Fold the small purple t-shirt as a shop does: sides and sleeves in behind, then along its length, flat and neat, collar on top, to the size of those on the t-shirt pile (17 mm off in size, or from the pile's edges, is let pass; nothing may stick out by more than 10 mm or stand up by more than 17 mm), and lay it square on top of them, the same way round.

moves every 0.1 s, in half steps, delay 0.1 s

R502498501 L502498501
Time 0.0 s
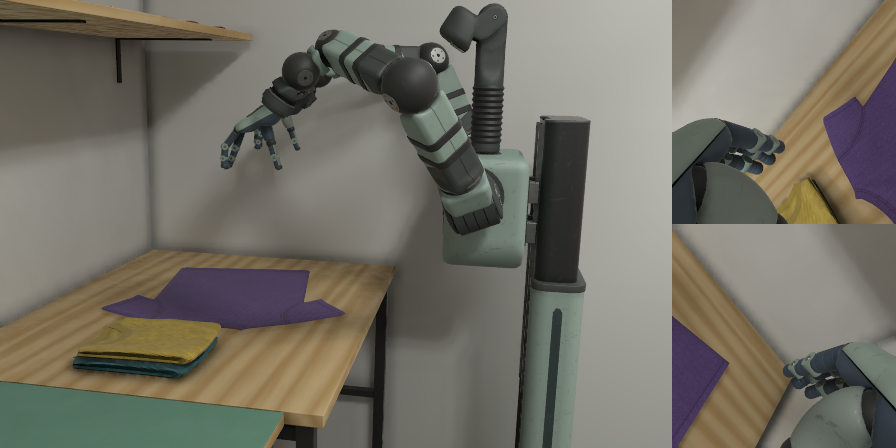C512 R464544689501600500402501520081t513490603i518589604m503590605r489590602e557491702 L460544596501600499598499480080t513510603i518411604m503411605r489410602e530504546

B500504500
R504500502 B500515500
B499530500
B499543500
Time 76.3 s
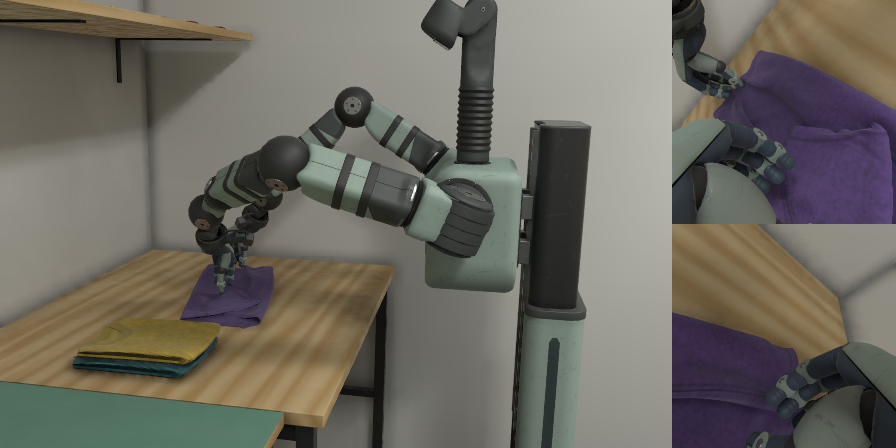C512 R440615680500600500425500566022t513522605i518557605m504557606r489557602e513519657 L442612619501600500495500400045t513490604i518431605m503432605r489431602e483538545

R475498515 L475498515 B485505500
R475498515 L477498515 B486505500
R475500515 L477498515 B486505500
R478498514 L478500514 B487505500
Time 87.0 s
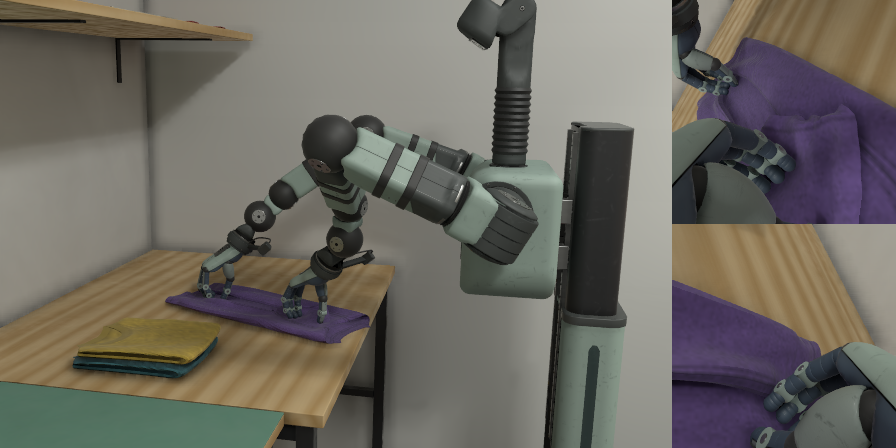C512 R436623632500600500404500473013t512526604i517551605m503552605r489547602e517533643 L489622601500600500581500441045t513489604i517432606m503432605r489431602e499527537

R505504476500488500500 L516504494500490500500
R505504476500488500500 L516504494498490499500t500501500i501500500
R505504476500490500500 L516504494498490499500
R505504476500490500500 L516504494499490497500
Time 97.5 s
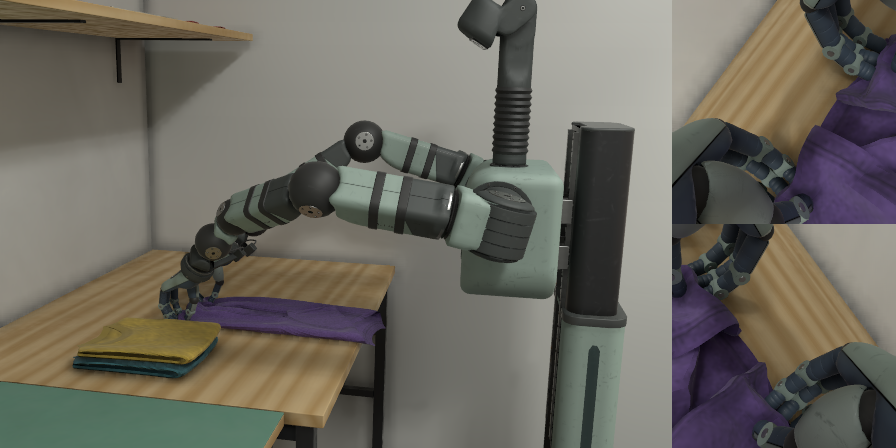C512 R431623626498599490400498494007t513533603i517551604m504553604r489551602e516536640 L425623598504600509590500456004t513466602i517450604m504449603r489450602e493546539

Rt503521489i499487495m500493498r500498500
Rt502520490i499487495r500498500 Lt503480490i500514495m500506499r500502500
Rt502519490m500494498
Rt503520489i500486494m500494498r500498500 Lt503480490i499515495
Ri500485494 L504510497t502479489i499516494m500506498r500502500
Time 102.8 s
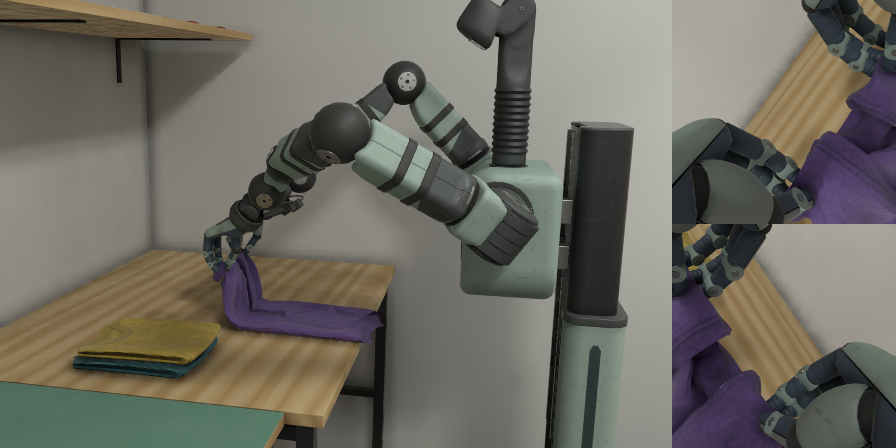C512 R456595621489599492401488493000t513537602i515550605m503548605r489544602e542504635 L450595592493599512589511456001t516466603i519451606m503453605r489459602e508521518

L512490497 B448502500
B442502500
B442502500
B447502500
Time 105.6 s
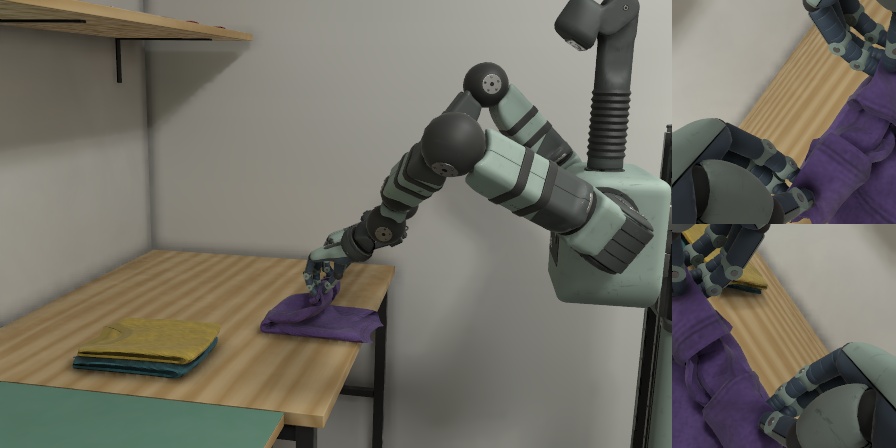C512 R502604610473596495404473493000t513537602i515550605m503548605r489544602e576505624 L496604581477596515586527457001t516465603i519450606m503453605r489459602e542525506

R517526497502500510500 L517524497502500510500
R514524498502500510500 L514524498502500510500
R512522499500500509500 L512522499502500510500
R510518498501500507500 L512520499501500507500
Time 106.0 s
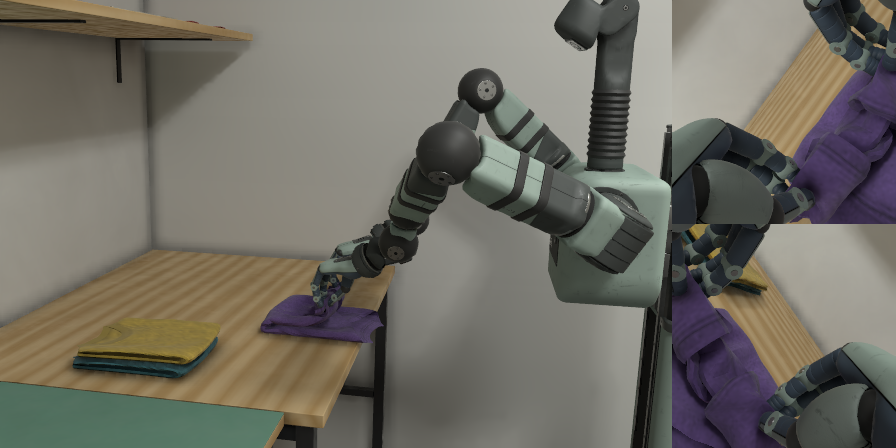C512 R505609610466594496406466492000t513537602i515550605m503548605r489544602e573509622 L499610580470594517584534457001t516465603i519450606m503453605r489459602e541529507

R509514500502500505500 L509514500502500505500
R507508499 L507508499
hold
L502498501
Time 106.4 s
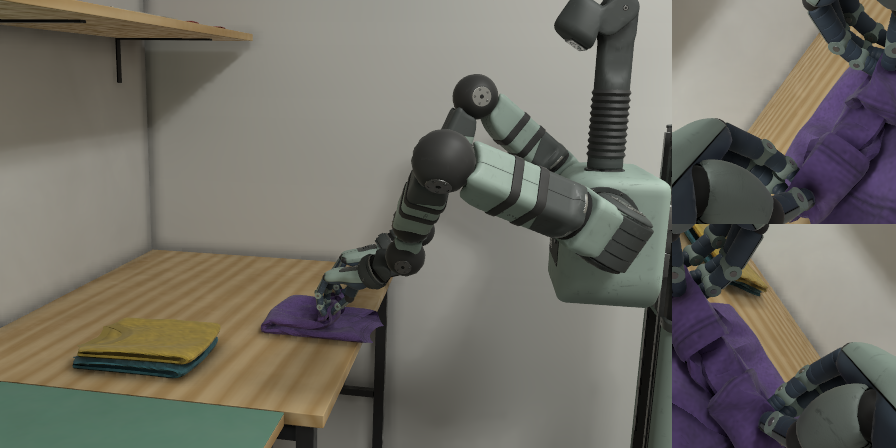C512 R506612610464593497407464492000t513537602i515550605m503548605r489544602e571510621 L500612580468593517583536457001t516465603i519450606m503453605r489459602e540530507

hold
hold
hold
L502498501499500502500
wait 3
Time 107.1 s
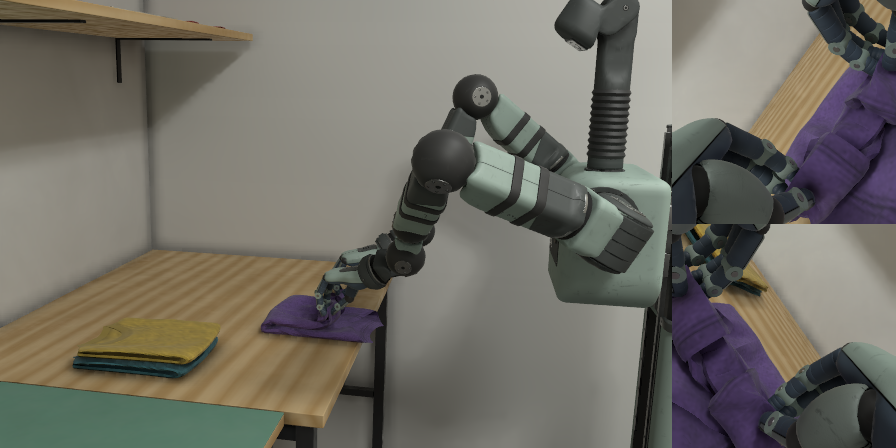C512 R506612610464593497407464492000t513537602i515550605m503548605r489544602e571510621 L500612580468593517583537457001t516465603i519450606m503453605r489459602e540530507

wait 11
R502500501499500502500
R506504501 L504504500501500503500
R510508498500500504500e489512513 L510508498500500504500
R512512497501500507500e485516517 L512512497501500507500
R513514500503500508500e485520513 L512514499503502508500e494522495
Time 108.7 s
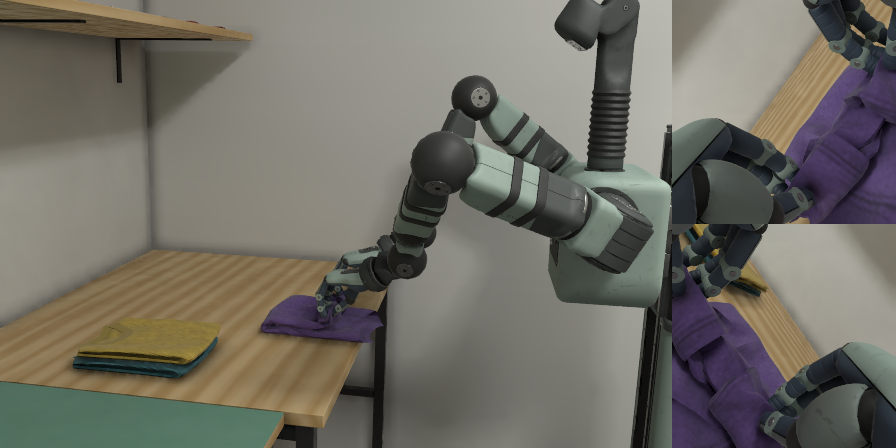C512 R506613609462592497408462492000t513537602i515550605m503548605r489544602e570512623 L500613580466592517582538457001t516465603i519450606m503453605r489459602e539531507

R514514498503500508500e485520504 L512514499503502508500e494522495
R512512497502500510500 L511512496501500507500e494518499
R512510497501500507500 L511510496501500507500
R510508498502500505500 L510508498501500507500
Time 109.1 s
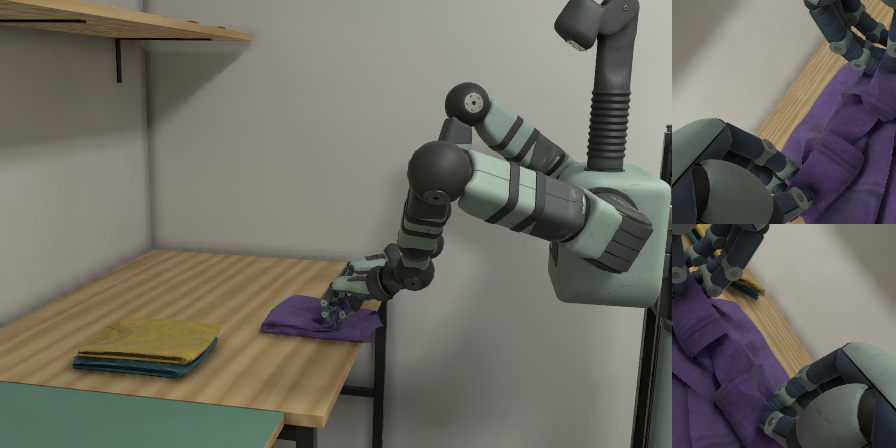C512 R509616609456590498410456491000t513537602i515550605m503548605r489544602e567515623 L502616579461590518580543458001t516465603i519450606m503453605r489459602e538535506

hold
R503500499499500502500
hold
hold
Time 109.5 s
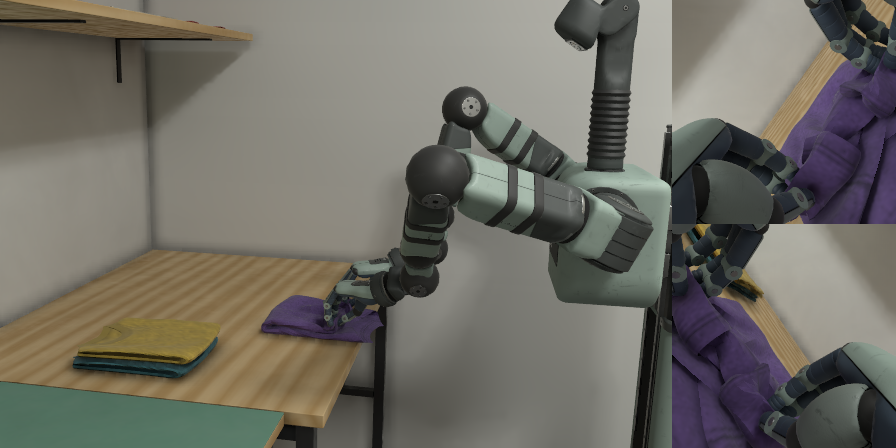C512 R509617609455589499411455491000t513537602i515550605m503548605r489544602e566516623 L503617579459589519578545458001t516465603i519450606m503453605r489459602e538536507

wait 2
R504496500 L504496500
R507496499t502514493i501489496m500497498r500504500 L506496501t500483492i498513495m500503498r500495501
R509494500t500494500i502503499m500508500r500513501 L509494500t498503500i499498499m500492500r500488501
R509494500t500478502i502514500m500512500r500516500 L509494500t497520501i499486499m500484500r499479501
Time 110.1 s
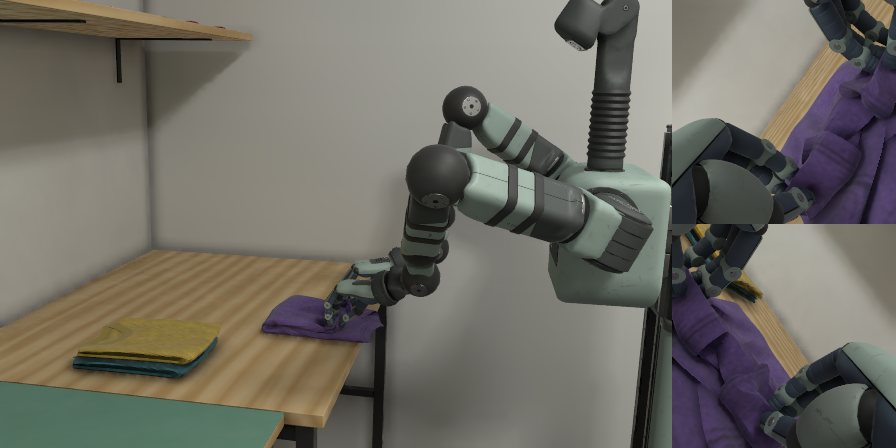C512 R510616609454589499411455491003t513536602i517551604m503552604r489552603e567516623 L504616579459589519578545458005t515467603i518449606m503449605r489451603e538535506

R507494499t499474502i502517500m501514500r501517500 L507494499t497523501i499484499r500479500
R507496499m500512501 L507494499t498521501i499486500m500487500r501486499
R507494499t500491500i500505500r500507499 L507492499t499509500i500494500m500494500r501494499
R510494498m500503500 L509492500t500502500
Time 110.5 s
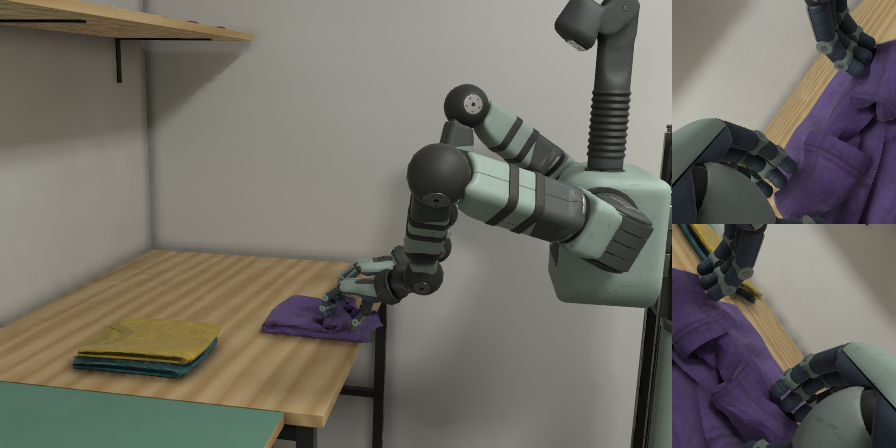C512 R512615609455589498411455492041t513513604i518566605m503566605r490565602e567515623 L505615579459589519578545458041t513488604i518434605m503434605r490434602e538535506

R510494498r500501500 L509494500
R507494499 L507494499
R507494499 L507494499
R507494499 L509494500
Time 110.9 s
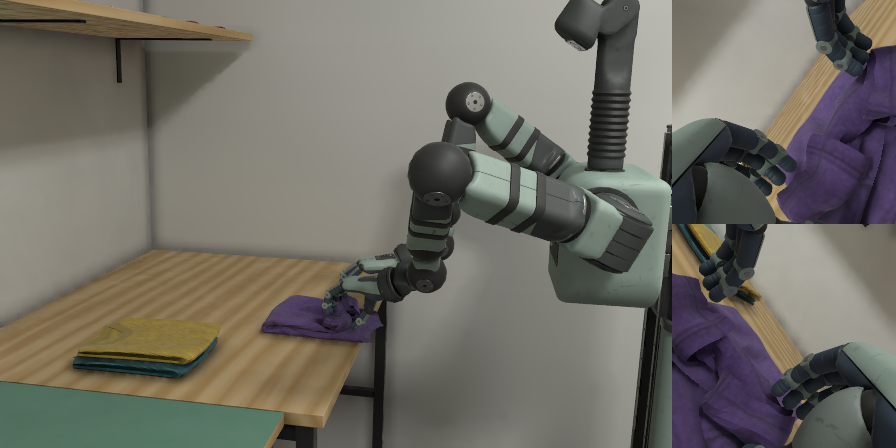C512 R513614608455589498411455491041t513513604i517566605m503566605r490566602e568514623 L506614578459589519578545458040t513487604i518434605m503434605r490434602e539534506

R507494499 L509494500
R509496500 L506494501
R507496499 L504496500
hold
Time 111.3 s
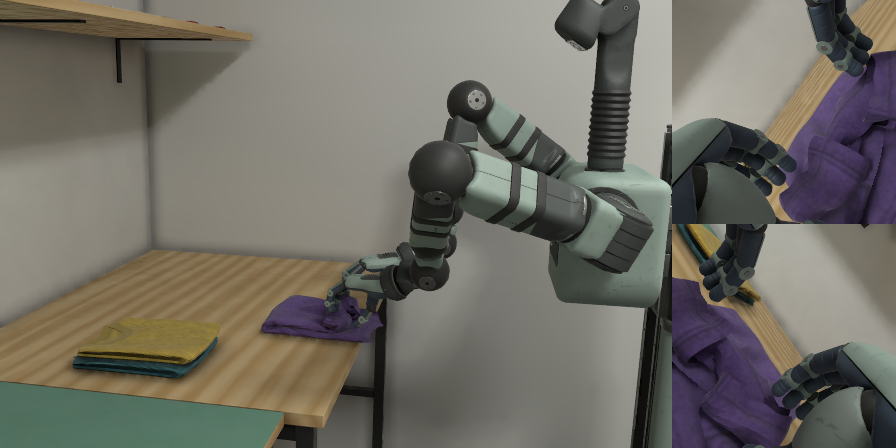C512 R514613608455589499411455491041t513513604i517566605m503566605r490566602e569513623 L507613578459589519578546458040t513487604i518434605m503434605r490434602e539534505

hold
hold
R499492502499500488500t500499500i500501500m500501500r500501500 L501492503496500489500t500501500m500499500r500499500
R496484503495500478500t500498500i500502500m500502500r500502500 L498484504495500478500i500499500m500498500r500498500
R495480502494500475500 L496480503495498473500t500502500
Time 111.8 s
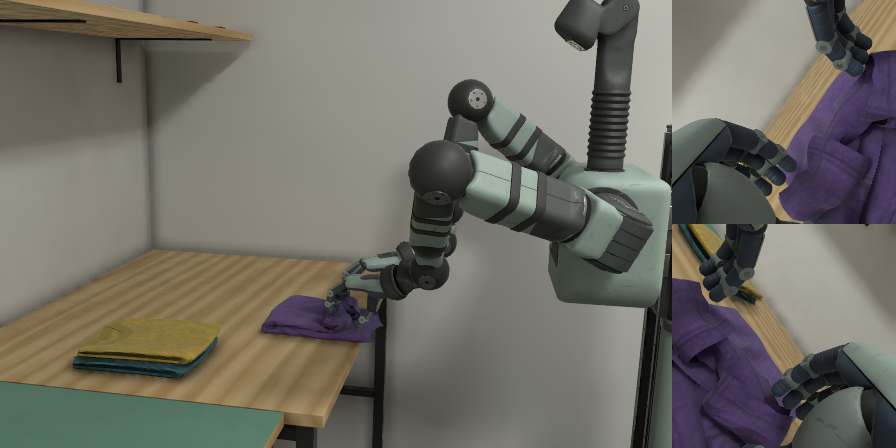C512 R513612608460591498409460492041t513512604i517566605m503566605r490566602e572510625 L507613578463591518581541457041t513487604i518434605m503434605r490434602e540532505

R496484500494500475500i500502500r500502500 L496484503494500475500
R493486501496500476500t500498500m500501500 L495486502495500478500t500502500i500498500m500498500r500498500
R491488500495500478500i500502500m500502500r500502500 L493486501495500478500m500499500
R492490503495500478500t500498500 L492486503495500478500t500502500i500497500m500498500r500498500
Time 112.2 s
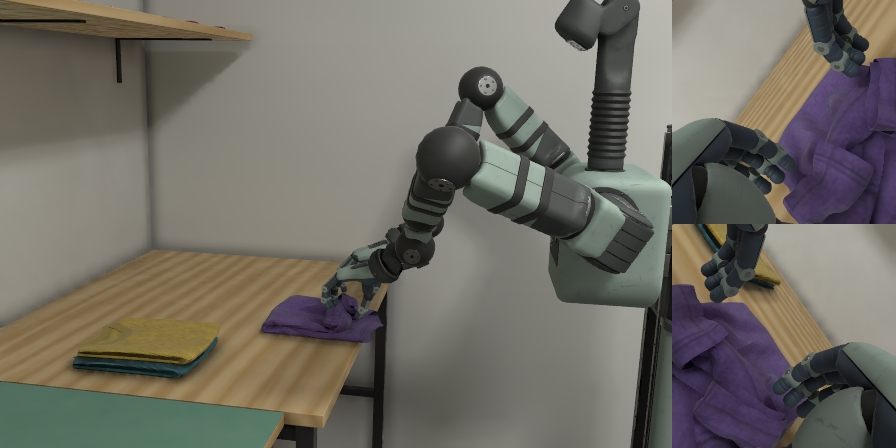C512 R512609608479598494403479493046t513510604i518568605m503568605r490569602e576505629 L506609579483597514587522456045t512489604i518432605m503432605r490431602e542528504

R492490503495500478500 L491488505495500478500i500499500m500499500
R489490504495500478500t500498500i500502500m500502500r500502500 L491490505495500478500t500502500i500498500m500498500r500498500e498500504
R488492503495500478500 L491492505495500478500
R486494502495500478500t500497500i500503500m500503500r500503500 L488494503494500477500t500503500i500497500m500497500r500497500
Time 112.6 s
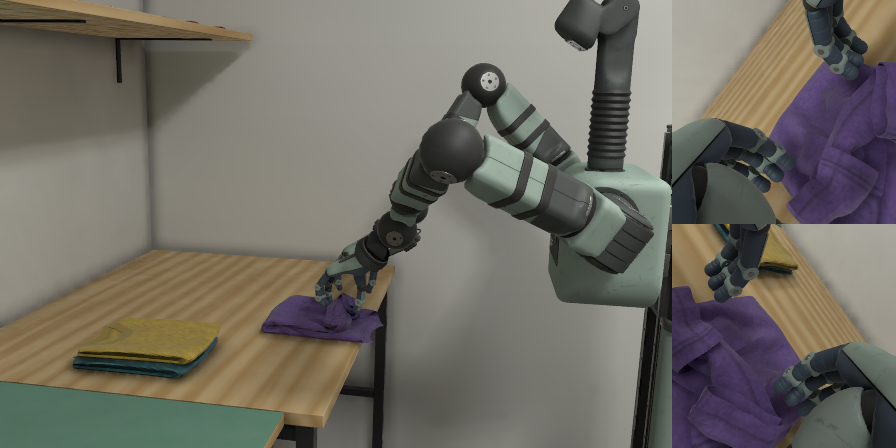C512 R510608609496599491400495494050t513508604i518570605m503570605r490571602e577504632 L504608579500599511590505456048t512491604i518430605m503430605r490429602e542526505

R485494504494500475500t500499500i500501500m500501500r500501500 L484496506494500475500t500501500i500499500m500499500r500499500
R482496505494500475500t500497500i500503500m500503500r500503500 L481496506494500475500t500504500i500497500m500497500r500497500
R480498504494500475500t500499500i500501500m500501500r500501500 L481498506494500475500t500501500i500499500m500499500r500499500
R480500504496500476500t500497500i500503500m500503500r500503500 L482498505496500476500t500504500i500496500m500496500r500497500
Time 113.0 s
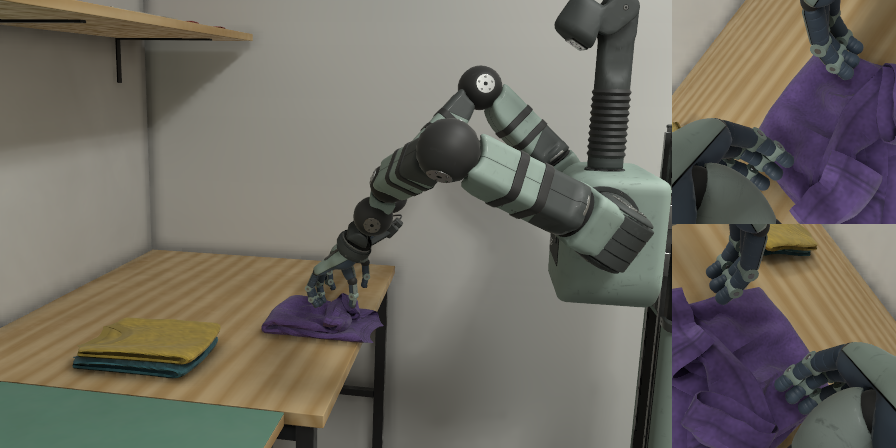C512 R507607609514598486401513493054t512506604i518573605m503573605r490573602e574507634 L501607580518598506589486456054t512494604i518428605m503427605r489427602e541527510

R483502503495500478500t500499500i500501500m500501500r500501500 L484500506497500479500t500501500i500499500m500499500r500499500
R488504503495500482500t500497500i500503500m500503500r500503500 L487502505495500482500t500503500i500497500m500497500r500497500
R492506503498500486500i500502500 L492506503496500485500
R496508500498500490500 L496508500498500490500
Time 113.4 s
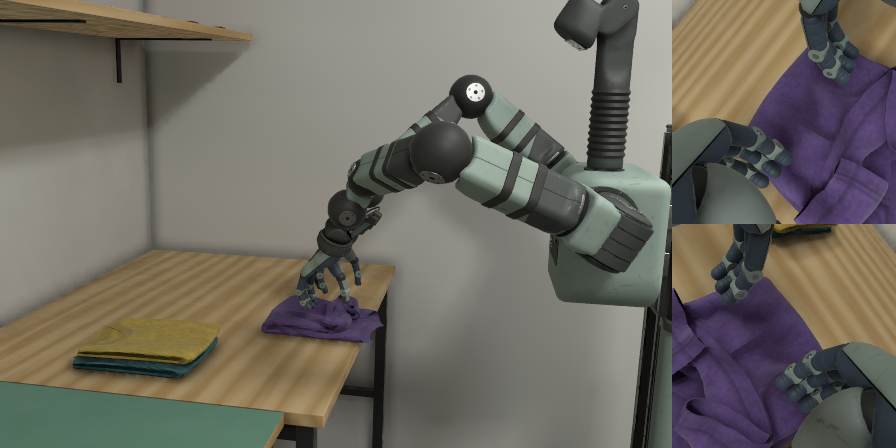C512 R504608610528595484404527493059t512504604i518575605m503575605r490576602e570512635 L498608581532595504586472456059t512496604i518425605m503425605r489424602e539528515

R498512499499500493500 L498510499499500493500
R500514500498500495500 L500514500498500495500
R500516500498500495500 L502518501
R502520501 L502520501499500497500
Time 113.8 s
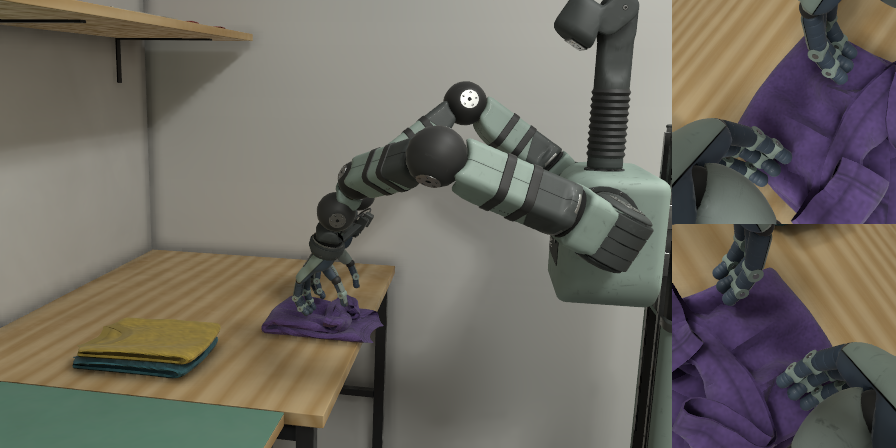C512 R503611610532593483405531493060t512503604i518576605m503576605r490576602e568515635 L497611581536593503584468457060t512497604i518424605m503424605r489424602e538530517

R503522499501500498500 L502520501
R503512499 L502514501
L501504498500500500500
hold
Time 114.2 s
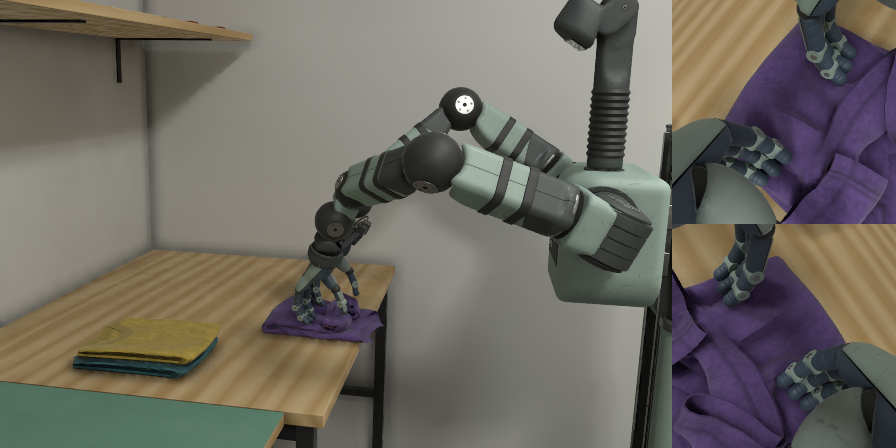C512 R503614610534593483406533493060t512503604i518576605m503576605r490576602e566517634 L497614581538593503584467457060t512497604i518424605m503424605r489424602e538532518

R502498501
L504498500
R510500498 L512498499
R520498496 L520498496
